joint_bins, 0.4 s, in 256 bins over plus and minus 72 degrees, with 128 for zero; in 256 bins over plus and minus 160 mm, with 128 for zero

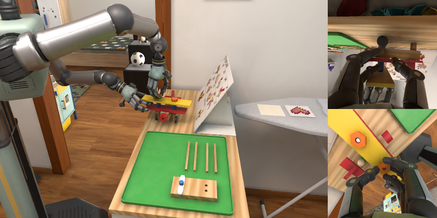R joints 108 1 -119 70 -69 28 -41, 600 -7 148, -2 0 -100, -94 -34 2, 22, tips 0 -15 144, 23 9 144, 0 24 147, -23 7 143. L joints 11 32 -38 121 -17 -45 -48, 551 24 79, 71 -49 -51, 57 82 0, 48, tips 0 30 145, 23 -10 143, 0 -35 147, -23 -9 143. Torso joints 780. Base. Camera 289 -1082 659, 26 84 -47, 95 -30 -1

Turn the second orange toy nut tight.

126 129 132 127 124 125 208 14 128 122 132 128 131 129 128 131 130 128 130 129 128 128 128 128 128 128 128 67 128 128 128 128 128 128 128 128 128 128 128 128 128 128 128 128
